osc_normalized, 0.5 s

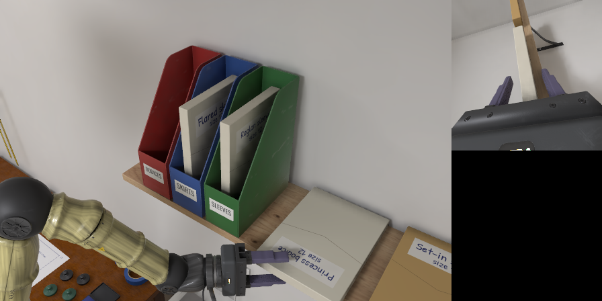R 487 -379 1523, 64 -77 0, 1 1 -100, 60. Camera 12 -607 2195, 64 49 -59, 60 -80 -1

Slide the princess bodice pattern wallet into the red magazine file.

[0.001, -0.002, 0.001, -0.004, 0.006, 0.000, 1.00]
